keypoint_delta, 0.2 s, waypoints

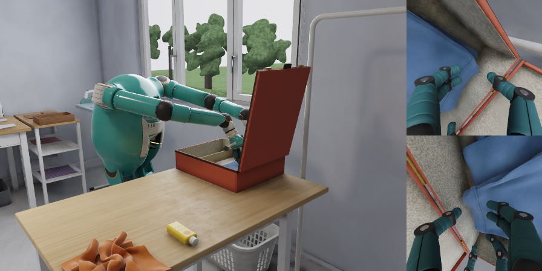R 211 531 1539, 48 85 -23, -46 47 76, 45, tips 0 -32 145, 12 30 147, -12 30 146. L 312 530 1624, 41 86 -30, 86 -48 -19, 46, tips 0 32 145, 12 -30 146, -12 -31 146. Base. Camera 624, 0 25 97, 100 1 0

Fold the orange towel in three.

R499479500500500500500500500t500500500i500500500m500500500 L499478500504498500496502501t500500500i500500500m500499500
